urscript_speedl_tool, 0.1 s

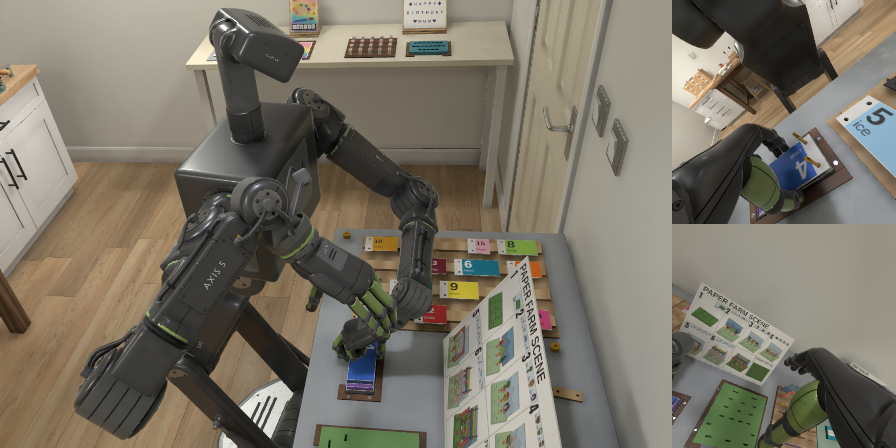R -27 649 601, 0 100 0, 96 0 -30, 96, tips 15 -12 123, 21 106 124, 4 106 125, -13 107 122, -28 104 102. L -19 1043 840, -1 100 -2, 99 1 -13, 55, tips 16 -11 125, 23 -80 126, 6 -81 126, -10 -41 60, -21 -40 55. Base. Camera 1069, -5 63 78, 100 7 0

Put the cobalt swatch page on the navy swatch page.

speedl(in_tool([0.000, 0.000, 0.000, 0.00, 0.00, 0.00]), a=5) # right
rq_move(0) # right
set_thumb([0.000, 0.000, 0.000]) # right
set_index([0.000, 0.000, 0.000]) # right
set_middle([0.000, 0.000, 0.000]) # right
set_ring([0.000, 0.000, 0.000]) # right
set_little([0.000, 0.000, 0.000]) # right
speedl(in_tool([0.001, -0.003, 0.006, 0.00, 0.00, 0.00]), a=5) # left
rq_move(150) # left
set_thumb([-0.009, 0.002, -0.009]) # left
set_index([0.000, 0.000, 0.000]) # left
set_middle([0.000, 0.000, 0.000]) # left
set_ring([0.000, 0.000, 0.000]) # left
set_little([0.000, 0.000, 0.000]) # left
set_base([0.000, 0.000, 0.00])
